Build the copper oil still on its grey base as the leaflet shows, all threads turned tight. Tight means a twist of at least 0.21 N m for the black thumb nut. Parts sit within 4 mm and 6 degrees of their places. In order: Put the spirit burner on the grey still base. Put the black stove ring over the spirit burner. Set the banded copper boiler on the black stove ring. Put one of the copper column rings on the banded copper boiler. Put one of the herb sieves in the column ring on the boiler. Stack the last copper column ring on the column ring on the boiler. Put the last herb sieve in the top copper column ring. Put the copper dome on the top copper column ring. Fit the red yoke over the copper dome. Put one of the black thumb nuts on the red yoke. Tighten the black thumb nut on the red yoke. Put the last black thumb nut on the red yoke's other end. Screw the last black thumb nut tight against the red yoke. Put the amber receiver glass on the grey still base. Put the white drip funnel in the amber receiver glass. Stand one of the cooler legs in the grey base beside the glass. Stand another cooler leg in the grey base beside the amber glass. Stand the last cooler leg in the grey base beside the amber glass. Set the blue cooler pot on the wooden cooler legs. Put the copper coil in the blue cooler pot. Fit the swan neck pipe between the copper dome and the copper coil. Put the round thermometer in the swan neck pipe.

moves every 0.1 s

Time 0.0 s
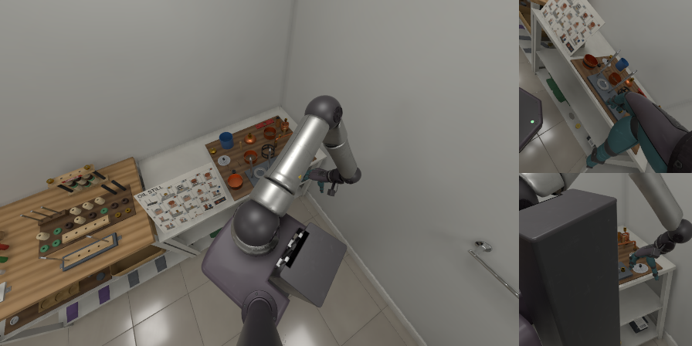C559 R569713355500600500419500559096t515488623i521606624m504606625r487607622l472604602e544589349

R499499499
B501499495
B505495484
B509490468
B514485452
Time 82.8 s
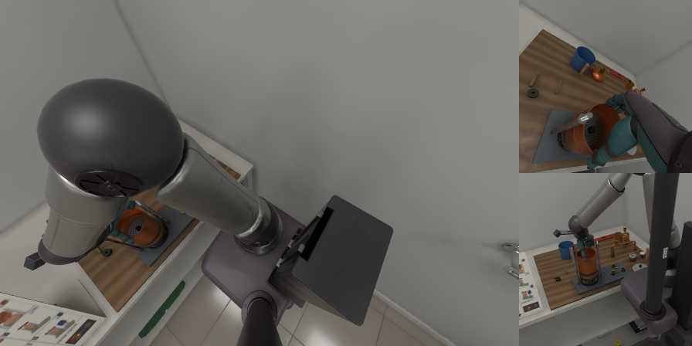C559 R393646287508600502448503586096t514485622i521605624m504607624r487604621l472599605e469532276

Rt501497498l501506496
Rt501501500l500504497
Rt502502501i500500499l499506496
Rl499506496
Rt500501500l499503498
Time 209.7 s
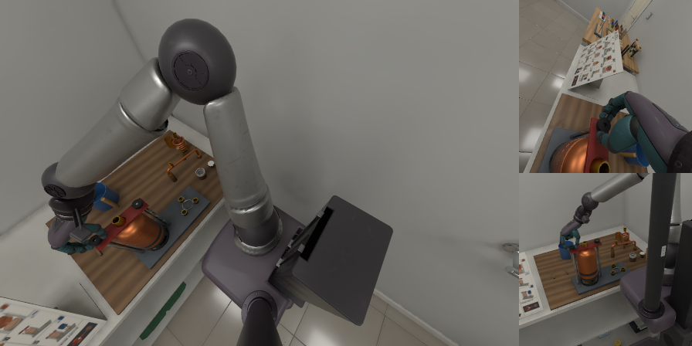C559 R386631272501600500415501448021t514528624i524565625m506565624r490541557l479541552e480535311

R502499500500545502500
R502499500500540501500e513485441
R502498500500537501500r499501499
R502498499500535501500
R502498499500535501500
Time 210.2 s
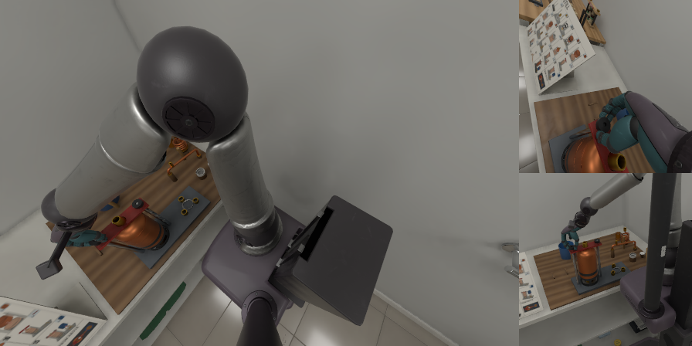C559 R386632272501600499400501498021t514529624i524565625m506565624r490542556l478541551e485529288

R502498499501535500500
R501498499501539500500
R501498500501544500500
R501498500501550501500
R501498500501558501500
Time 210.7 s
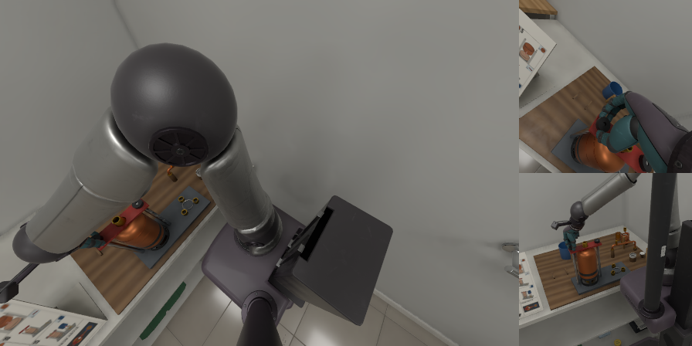C559 R386631272501600499414502551021t515529624i524566625m506565624r490542556l478541551e483529281

R500498500502565501500
R500498500502571500500
R501498500502573500500
R501498500501574500500
R501498500501574500500
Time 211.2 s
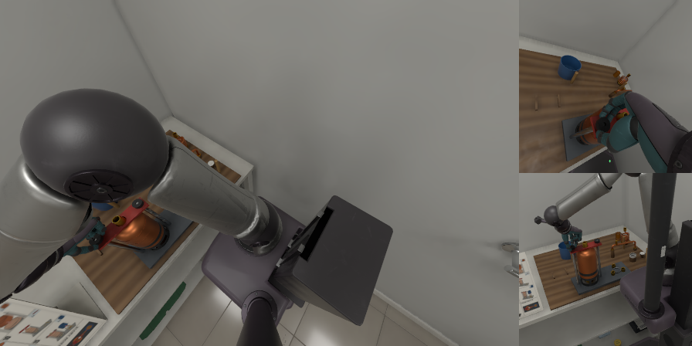C559 R386631272499600499491501600021t515529624i524565625m506565624r490542556l478541551e465534275

R501498501501574499500
R501498501501574499500
R502498501500574499500
R502498500500571499500
R502498500500552499500
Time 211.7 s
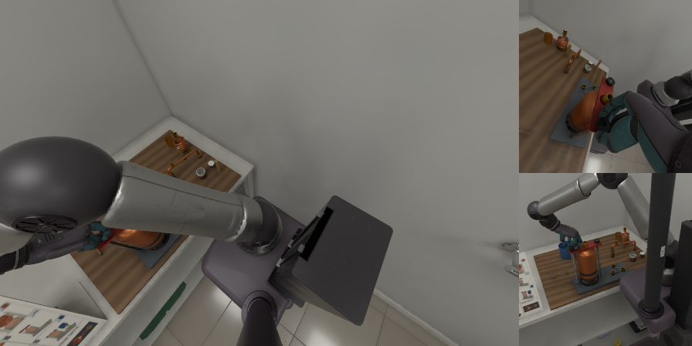C559 R387631272499600500577501564021t515529624i524565625m506565624r490542556l478541551e448544271

R502498500500531499500
hold
R502498501
hold
hold
R502498501500498499500t502513496i499493498m500495498
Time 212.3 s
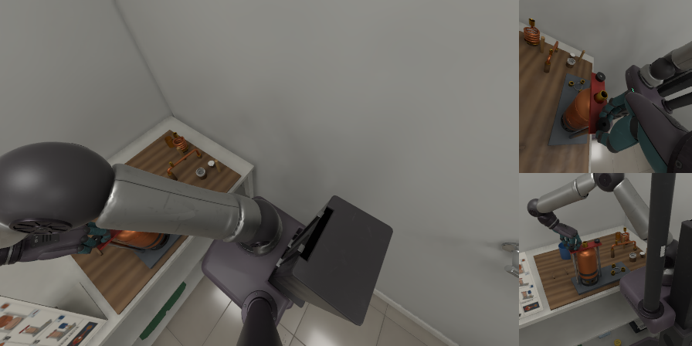C559 R387631272499600500587501549021t515529624i524565625m506565624r490542556l478541551e444547271

R502498501500497499500t501500500i500500501m500499500
R502498501500495500500t500498500i500502500m500502500
R501498500500491500500t500497500i500504500m500504500
R501499500500472500500t500492500i500509500m500510500r500499502l500499502e511492500
R501499500500451500500t500492500i500507500m500508501r501497503l500499504
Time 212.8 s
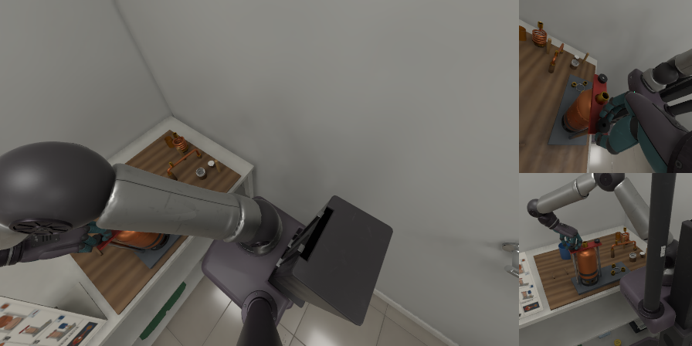C559 R386631272500600500582500557032t515523624i524570625m506570624r490542557l478541552e445546271

R502499500500433500500t500495500r500499506l500499503
R502498500501424501500r500500504l501499505
R502498499501421501500t500501500r500500503
R502499499501420501500r500500502l501499504
R502499499501419500500r500500502l500500502
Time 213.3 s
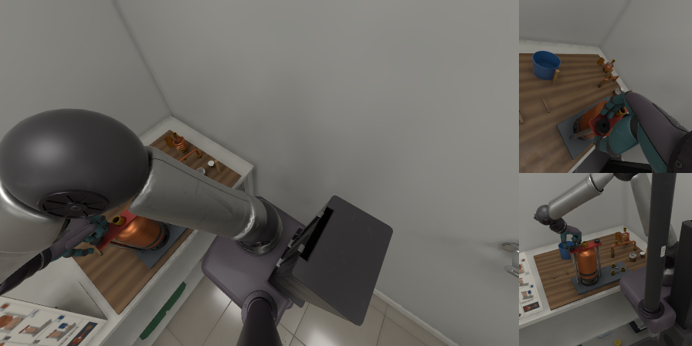C559 R386631273500600499501501600041t515519624i524574625m506574625r490540563l479539558e461536273

R502499499501420500500r500500502l500500501
R502499499501422500500r500500502
R502499499500425501500
R502499500500435501500r500500501
R502498500500447501500
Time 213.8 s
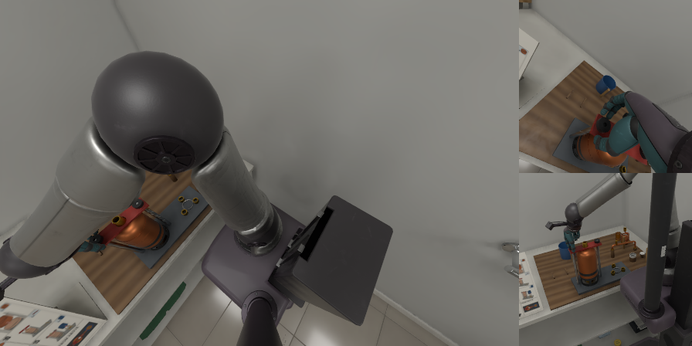C559 R386632272501600500415501553041t515519624i524574625m506574625r490540566l478539559e481529280

R502498501500457502500
R501498501500463501500
R501498502500465501500
R500498502500466501500
R500499502500467501500
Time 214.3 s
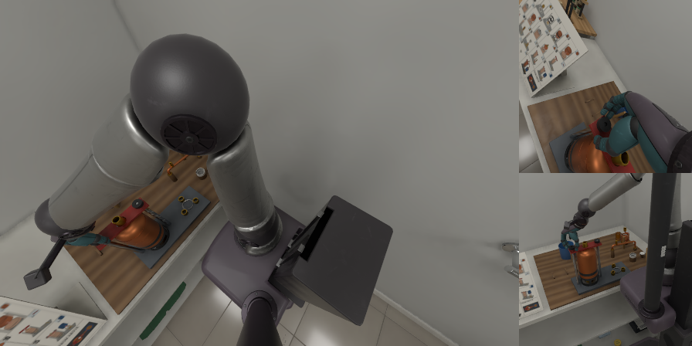C559 R387631272501600500400501502041t515519624i524574625m506575625r490540566l479539559e485528285

R500499502500467501500
R500499501499467501500e493507543
R501499500499461501500
R501498500499448501500
R501497501499435501500
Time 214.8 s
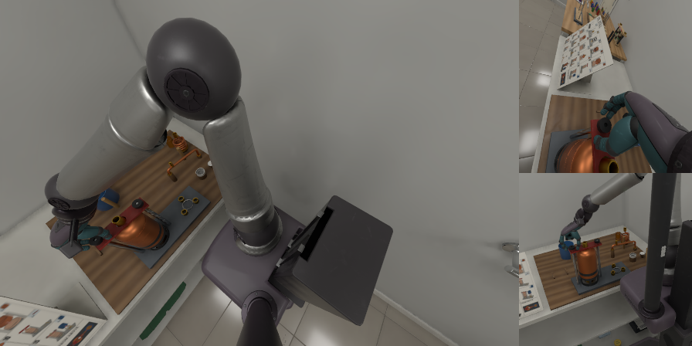C559 R387632272501600501411501455041t515519624i524574625m506574625r490540566l479539559e482532302

R500496501499426501500
R500496502499422501500
R501498502499420501500
R501500502499419500500
R501502502500419500500
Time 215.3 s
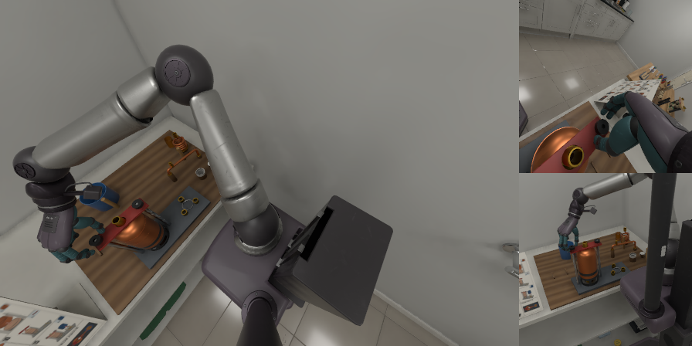C559 R386630271499600500492500400041t515519624i524574625m506575625r490540566l479539559e464552330

R501502502501420500500
R501502501501420500500
R502501501501429499500
R502501500501450499500
hold
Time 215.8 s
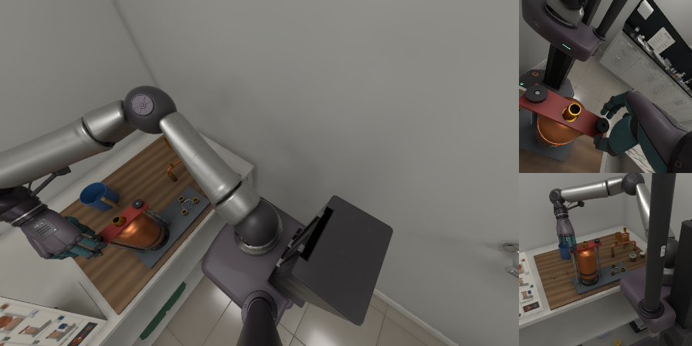C559 R387631272499600498578500438040t515519624i524574625m506575625r490540566l479539559e441568327

R502500500502489499500
hold
R501500500
hold
Rt500509500i500491500m500491500
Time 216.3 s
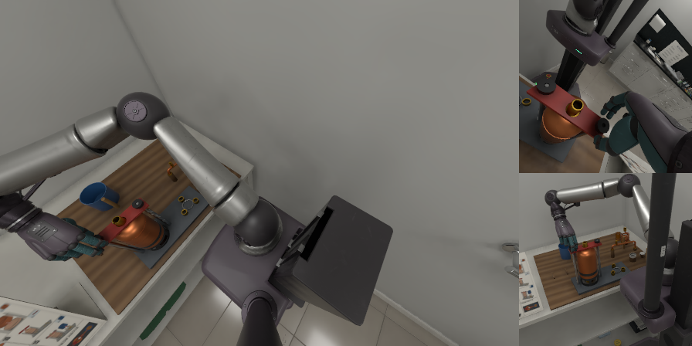C559 R387631272500600500584500446040t515519624i524574625m506575625r490540566l479539559e438569324

R502500501500502500500t500512500i500489500m500488500
R502500500500504500500t500511500i500488500m500488500
R502499500500505500500t500500499i500501500m500500499
R501499500500513500500t501510497i499498499m500498498r500500498l500500499
R501500501500532501500t502521493i498493497m500494496r500500497l501500497
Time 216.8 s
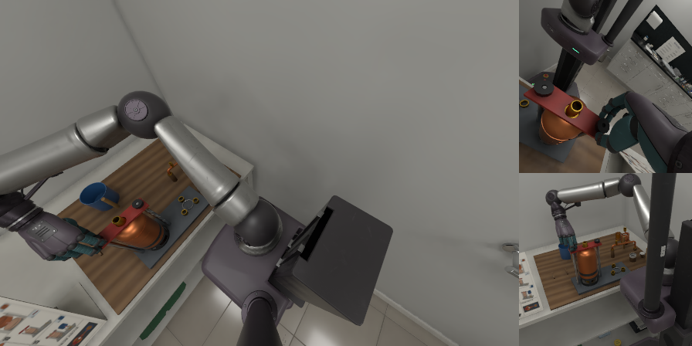C559 R386631272500600500581500441025t515526624i524566625m506565625r490540565l478539559e439569325

R502499501500551500500t503526491i498489496m500490495r500500497
R502498500500565500500r500500497l501501497
R502498500499571500500t504526491i498487496m499488496r500500497
R502498500499574500500r500500497l500500498
R502498500499574501500r500500497l500500498
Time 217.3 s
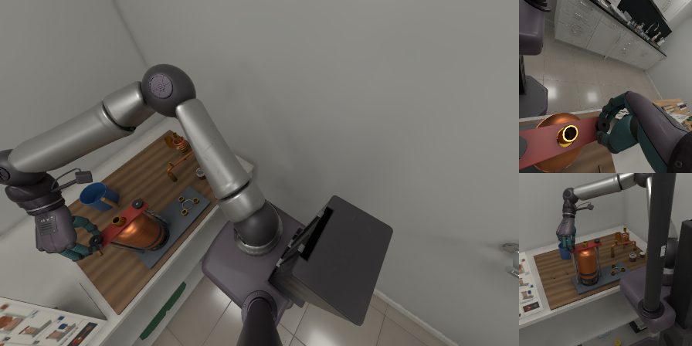C559 R386631272500600501516500401022t514528624i524565625m506564624r490540560l479540555e457557331

R502499500499574500500l500500498
R502499500500574501500r500501498l500501498
R502499500500575500500
R502499500500571501500
R502499500500560501500r500501499l500501499
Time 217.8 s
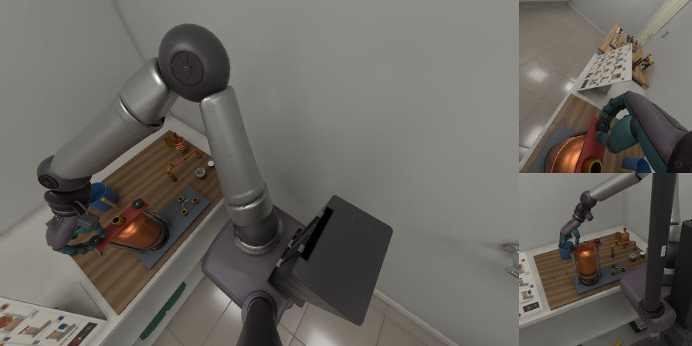C559 R386631272501600500426501432022t514528624i524565625m506564625r490541558l479541552e478536313

R502499500500549501500
R502499500500541501500
R502499500500537501500r499501499
R502499500500536501500
R502498499500535501500
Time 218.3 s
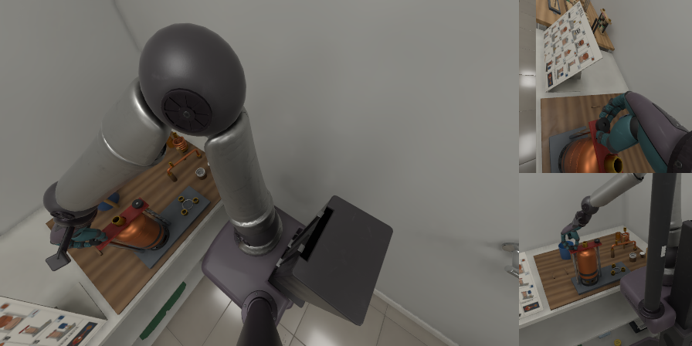C559 R386631272501600500401501485021t515528624i524565625m506564624r490542556l478542551e484529289

R502498499500534500500
R502499499500535500500
R502499500501539500500
R501499500501545501500
R501498500502551501500
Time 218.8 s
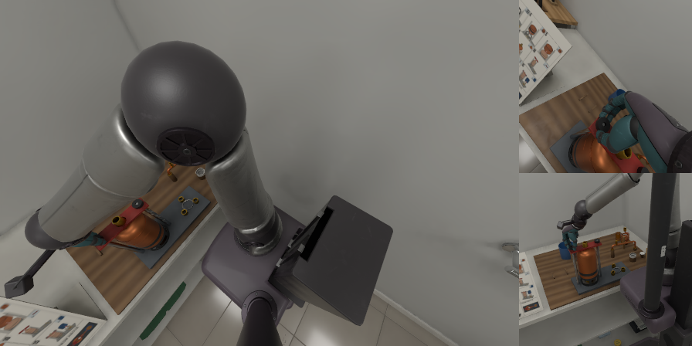C559 R386631272501600499406502534021t515529624i524566625m505565625r490542556l478542551e484528280

R501498500502559501500
R501498500502566500500
R501498500501571500500
R501499500501573500500
R501499500501574500500e444523482
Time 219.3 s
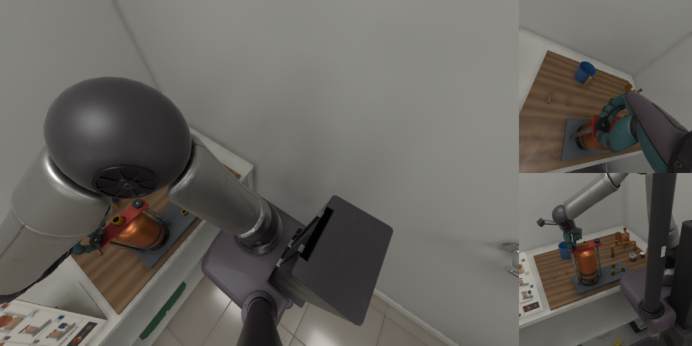C559 R386631272500600499464501593021t515528624i524565625m505564625r490542556l478542551e470532274

R501499500501574499500
R501498500501574499500
R501498500501574499500
R502498500501574499500
R502498500500569499500
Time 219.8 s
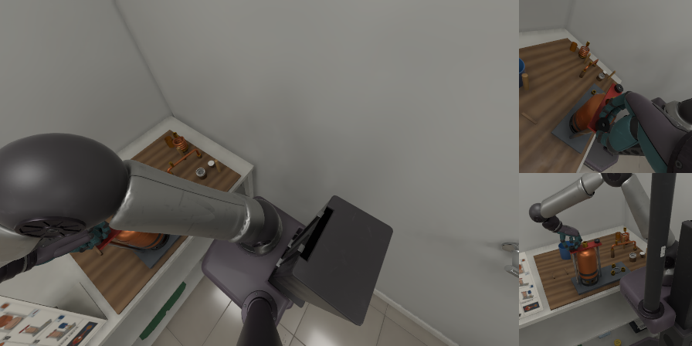C559 R386631272499600500558501581021t515528624i524565625m505564625r490542556l478542551e451542269

R502498500500550499500
hold
R502498500500512499500
hold
hold
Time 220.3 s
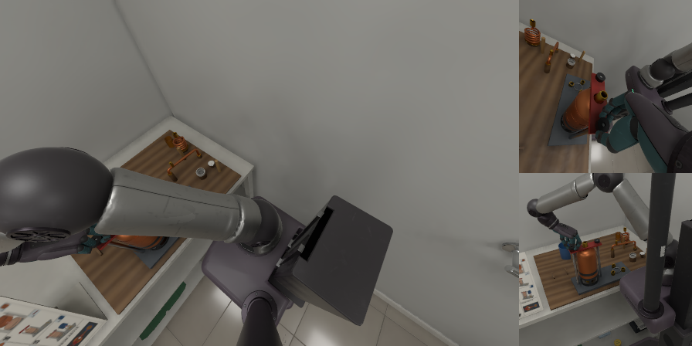C559 R387631272500600500587500549021t516528624i524565625m505564625r490542556l478542551e444547270

hold
R502498501500498500500t501518494i499490497m500493497
R502498501500496500500t500505499i500497499m500498499
R502498501500495500500t500499500i500501500m500501500
R501498500500491500500t500497500i500504500m500503500
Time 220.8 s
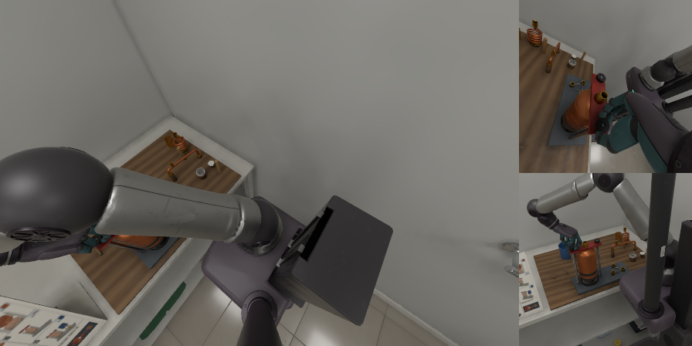C559 R387631272500600500586500552025t516526624i524566625m505565625r490542556l478542551e445547270

R501499500500472500500t500495500i500506500m500506500
R501499500500451500500t500492500i500508500m500509500r500498503l500500503
R502499500500433500500t499494500r500498506l501498505e535476502
R502499500500424501500m501504500r500499505l500499503
R502499500500421501500l501498504
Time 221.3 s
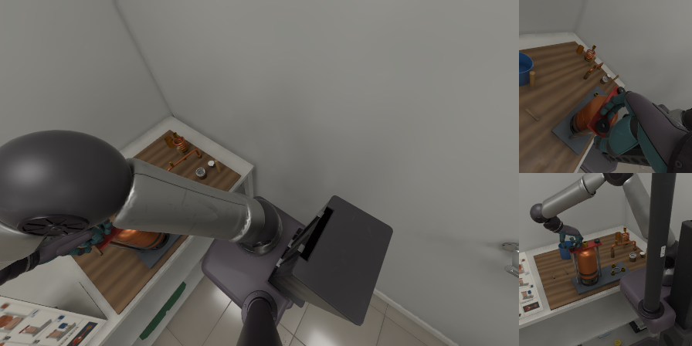C559 R386631273500600499532501595041t515518624i524575625m506575625r490540562l478540555e453540270

R501499500501420501500r500500502
R502498499501420500500t500501500r500500502l501499503
R502498499501420500500r500500502l500500502
R502499499501421500500r500500502
R503499499500424501500r500500502
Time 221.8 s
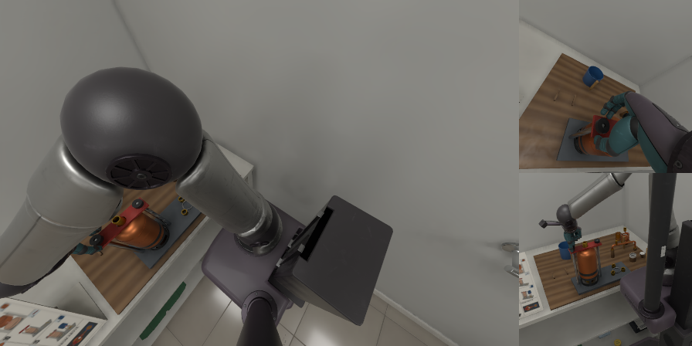C559 R386631272501600500433501574041t515519624i524575625m506575625r490540565l478539559e474531277

R503499499500435501500
R502498500500448502500
R501498500500459502500
R500499501500464501500
R501499501500466501500
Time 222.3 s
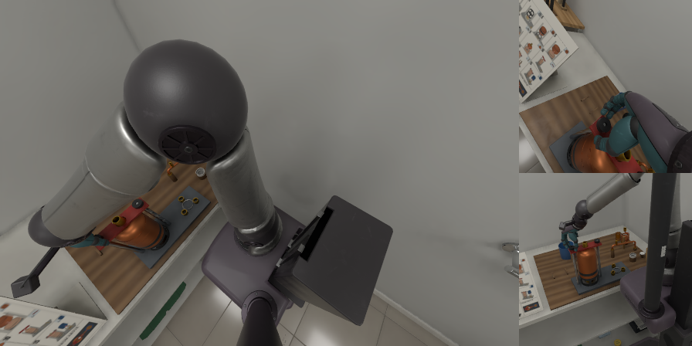C559 R386631272501600500401501516041t515519624i524575625m506575625r490540566l478539559e485528282

R501499502500467501500
R501498502500467501500
R500498502500467501500
R500498501500467501500
R500499501499464501500
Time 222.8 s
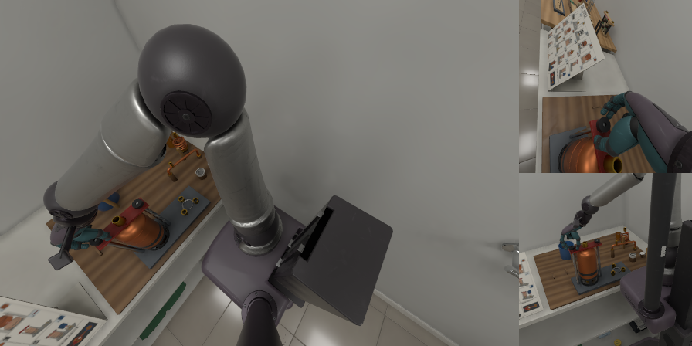C559 R386632272501600501404501473041t515519624i524575625m506575625r490540566l478539559e484529290

R500499500499454501500e483517565
R500498501499442500500
R500497501499431501500
R501496502499425501500
R501498502499422501500
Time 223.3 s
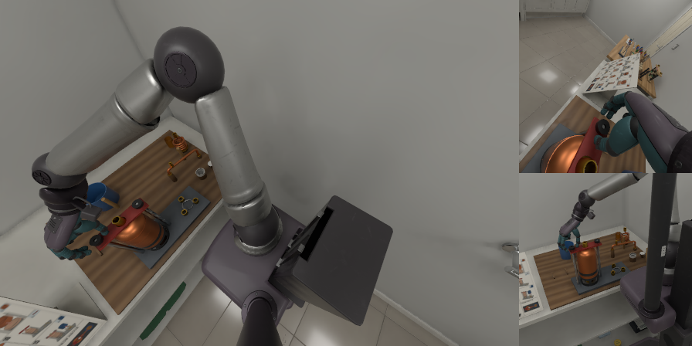C559 R386631271500600500454500411041t515519624i524575625m506575625r490540566l478539559e474539317

R501499502499421501500
R501501502500420500500
R502502502500420500500
R502502501501419500500
R502502501501422499500
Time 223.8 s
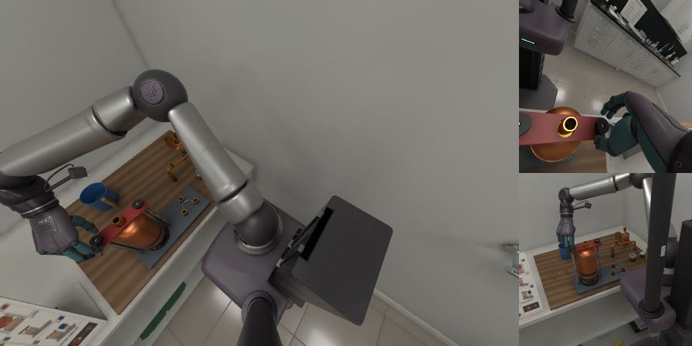C559 R387631272498600499555500416041t515519624i524575625m506575625r490540566l478539559e451560328

R501501500502441499500
R501501500502465499500
hold
hold
hold
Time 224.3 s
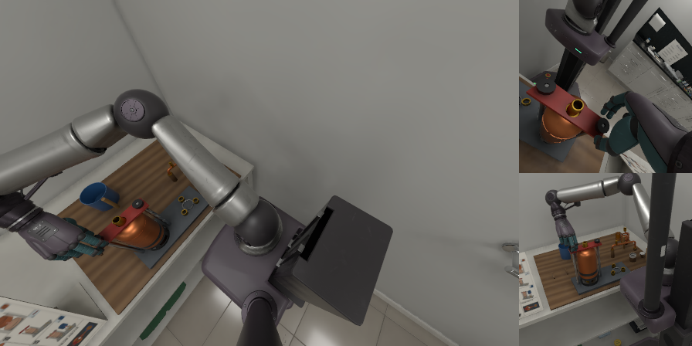C559 R387631272500600500584500445041t515519624i524575625m506575625r490540566l478539559e439567323

hold
R501499500500501500500t500504500i500496500m500496500
R501499500500503500500t500511500i500489500m500489500
R502499500500504500500t500511500i500489500m500489500
R502499500500509500500t500510500i500490500m500490500
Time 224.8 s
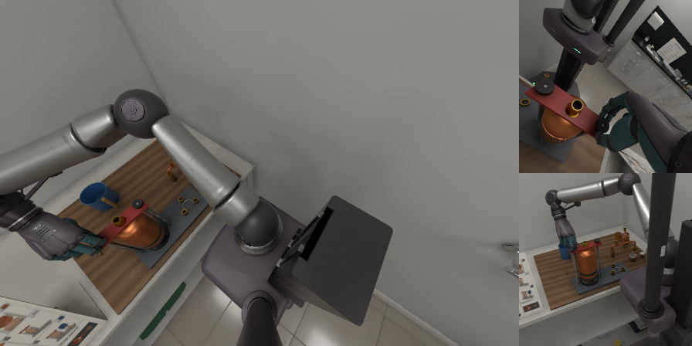C559 R386631272500600500582500443024t515526625i524566625m506565625r490540566l478539559e439567323

R502499500500526500500t501505498i499500499m500500499
R502500500500546500500t502516495i498496498m499497497r500500497l501500498
R501499501500562500500t504527490i498491496m499492495
R502499500499570500500t503525491m499491496r500500497l501500497
R502498500499573500500t504526491i498487496m500488496r500500497
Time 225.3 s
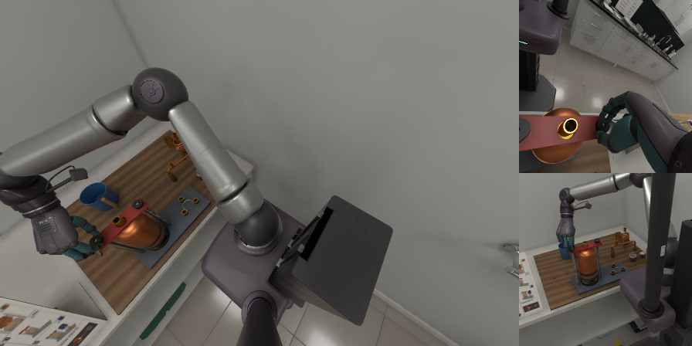C559 R386631272500600501531501405022t514529624i524566624m506565624r490540563l479539557e451559328

R502498499499574500500l501500498
R502498499499574500500r500500497l500500498
R502499500499574501500l500500498
R502499500500574501500t504527490i499488497r500501497l500500498
R502499500500573501500
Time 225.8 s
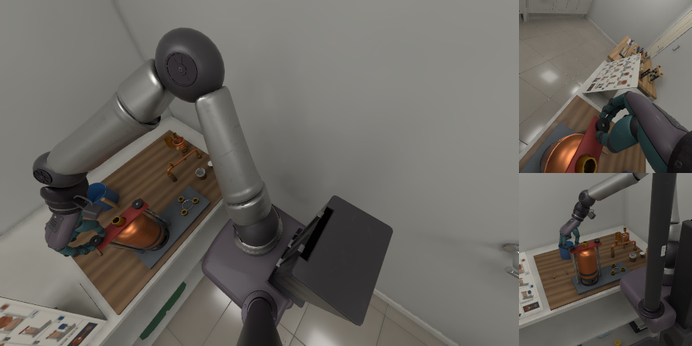C559 R386631272501600500438501422022t514528624i524565625m506564624r490540559l479539553e474540318

R502499500500563501500r500501498l500501498
R502499500500552501500
R502499500500543501500
R502499500500539501500r500501499l500501499
R502499499500536501500
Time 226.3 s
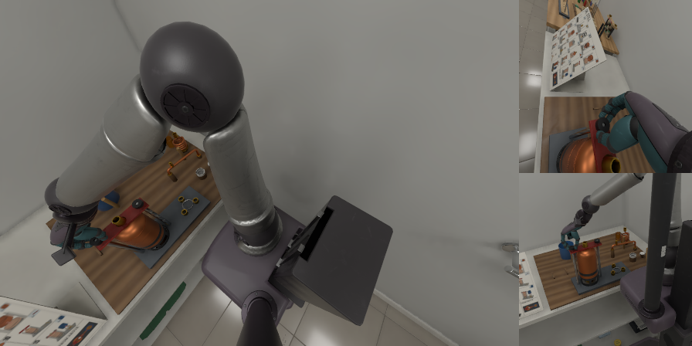C559 R386632272501600500402501478021t514529624i524565625m506565624r490542557l478541551e484529292

R502499499500534501500
R502499499500533500500r499501499l500501499
R501499499500533500500
R501499499501535500500
R501499500501541500500
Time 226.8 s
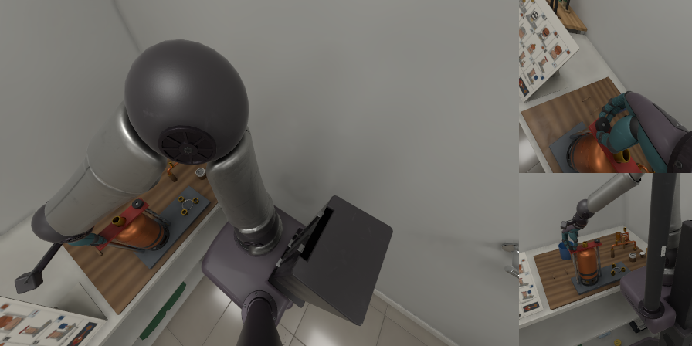C559 R386631272501600499403501523021t514529624i524565625m506565625r489543556l478542551e485528281

R501498500501546501500
R501498500501553501500
R501498500501561501500
R501499500501567500500
R501499500501572500500
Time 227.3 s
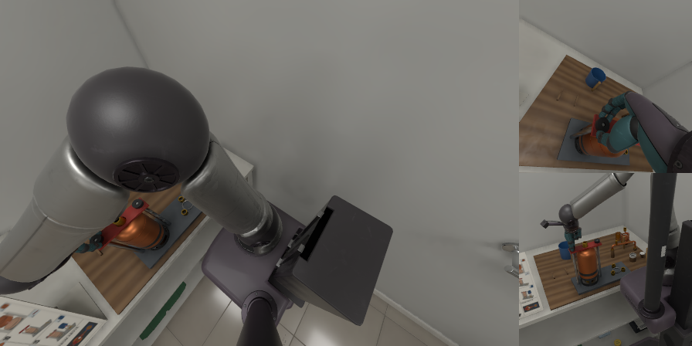C559 R386631272500600498445501583021t515529624i525565625m506565625r489543556l478542550e476530276

R501498500501574499500
R501498500501574499500
R501498500501574499500
R501499500501574499500t505526491i497487496r500501500e448530488
R501499500501574499500
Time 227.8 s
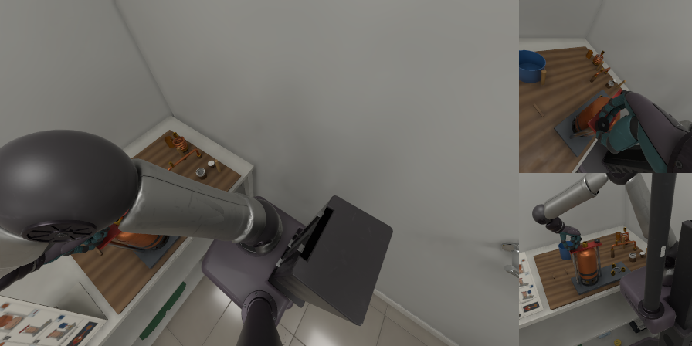C559 R386631272499600499539501592022t515528624i524565625m506565625r490543556l478542550e457539268

R502499501500574499500
R501498500500562499500
R501498500500541499500
R501498500500521499500
hold
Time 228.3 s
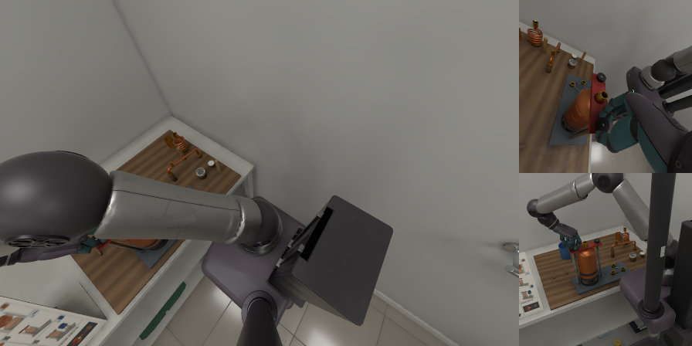C559 R386631272500600500587500550022t516528624i524565625m506564624r490543556l478542550e445547268

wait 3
Rt502526491m500490496
R502498501
hold
hold
R502498501500498500500t501520494i499490497m500492497
R502498501500497500500t500507498i500497499m500497499
R502498501500495500500t500499500i500501500m500501500
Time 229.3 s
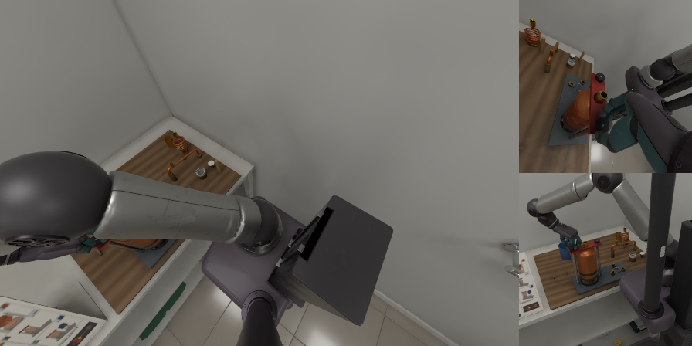C559 R387631272500600500587500550023t516527624i524565625m506565625r490543556l478542550e445547268

R501498501500491500500t500497500i499503500m500503500
R501498500500472500500t500496500i499505500m500505500
R501499500500451500500t500492500i500508500m500510500r500498504l501498504
R502499499500433500500t500494500m500507500r500499503l501497504
R502499500500425500500r500498506l500499504
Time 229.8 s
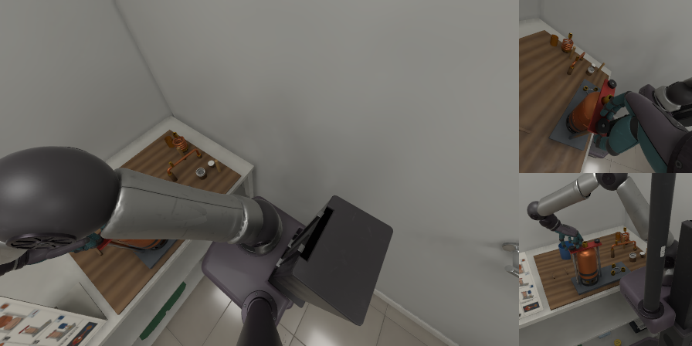C559 R386631273500600500559500581040t515519624i524574625m506574625r490542559l478540553e451543267

R502499500500421500500r500499504l500500502
R501499500500420500500r500500504
R502499499501419501500r500500502l501500502
R502499499501420501500r500500502
R503499499500422501500r500500502
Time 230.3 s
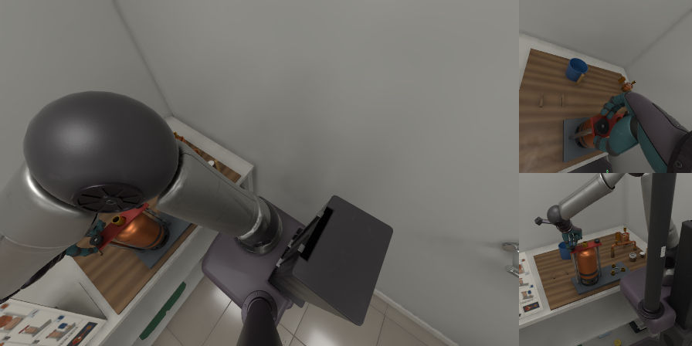C559 R386631273500600499459501591041t515518624i524575625m506575625r490541564l478540557e471532274

R503499499500425501500l500500502
R502498499500435501500r500499501
R502498500500448501500r500499501
R501498500500459501500
R501499501500465501500l501499501
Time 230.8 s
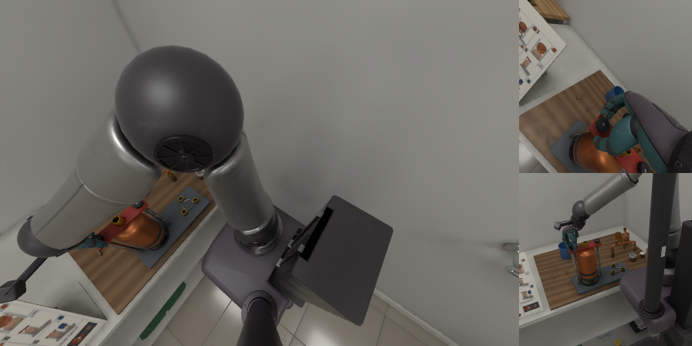C559 R386631272502600500405501530041t515518624i524575625m506575625r490540566l478540559e484528280

R500499502500467502500
R501499502500467501500
R501499502500468501500
R500499502500468501500
R500498501499468501500
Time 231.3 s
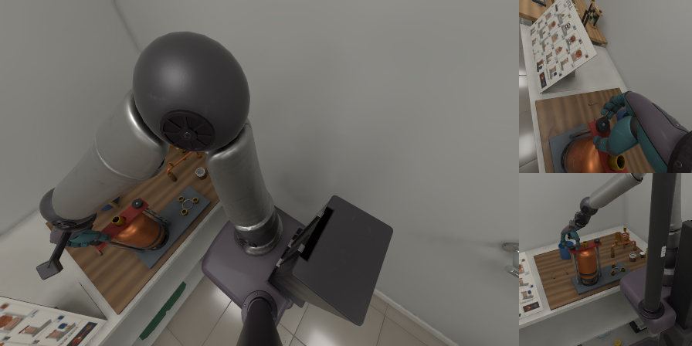C559 R386631272501600501401501487041t515518624i524575625m506575625r490540566l479539560e485528286

R500498500499466501500e491506539
R501498500499457501500
R501498500499446501500
R501498501499435501500
R500497501499428501500
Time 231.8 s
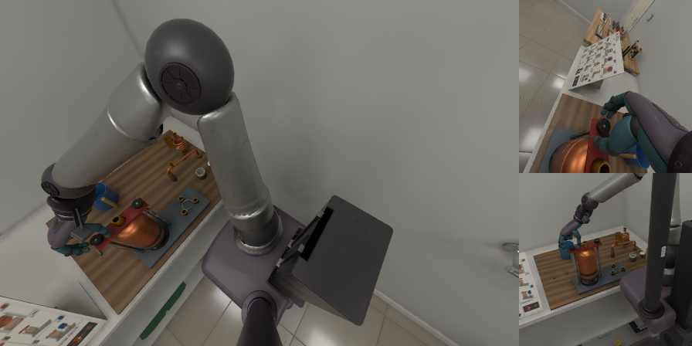C559 R386631272501600501425501433041t515518624i524575625m506575625r490540566l479539560e479533305

R500498502499423501500
R501499502499421501500
R501500502500420500500
R502501502500420500500
R502501502501420500500
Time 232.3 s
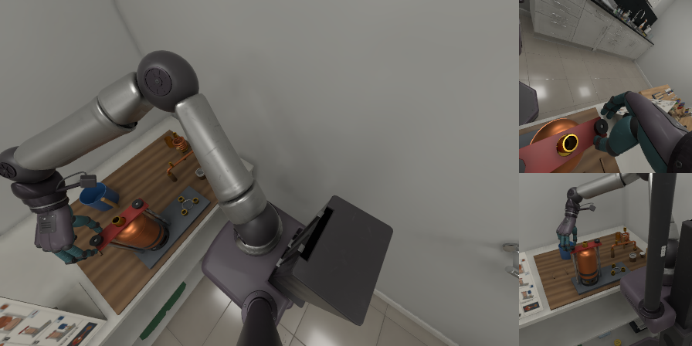C559 R386630271499600499520500402041t515518624i524575625m506575625r490540566l479539560e457552325

R502502502501420500500
R501501501501435499500
R501501500502458499500
hold
hold
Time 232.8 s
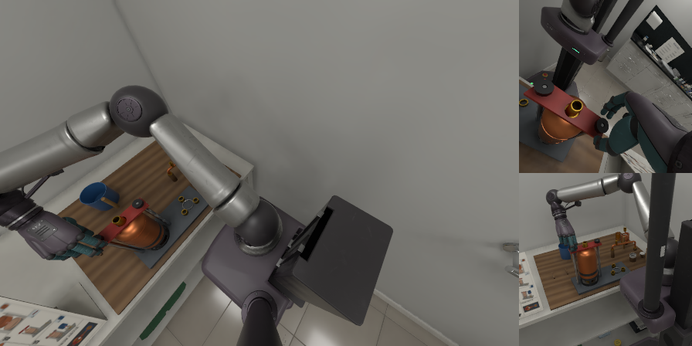C559 R387631272500600499583500444041t516518624i524575625m506575625r490540566l479539560e441563321

hold
R501500500500499500500
hold
hold
Rt499501500i500499500
